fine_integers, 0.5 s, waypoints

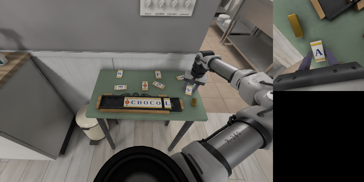R 771 -272 18, 0 0 -100, 29 96 0, 46. Camera 247 7 594, 64 5 -77, 8 -100 0
77083,-27218,1785,4544,31051,32,4570

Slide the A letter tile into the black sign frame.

77013,-27253,1582,4549,31050,33,2270
